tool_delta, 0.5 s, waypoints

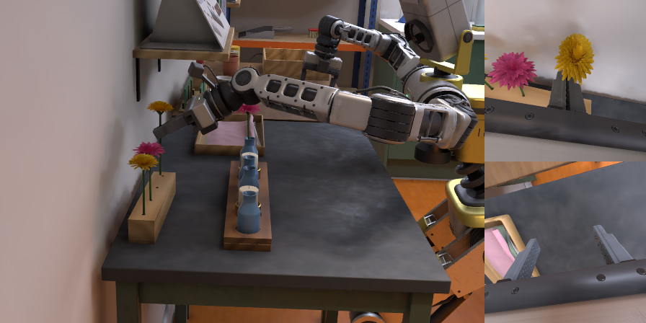R 239 440 1895, -17 99 1, 98 17 -2, 80. L -157 379 1239, -87 50 1, 1 0 100, 2. Base. Camera 1352, 1 33 94, 100 -3 0

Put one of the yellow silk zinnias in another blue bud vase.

R500500500 L503523435500500500503
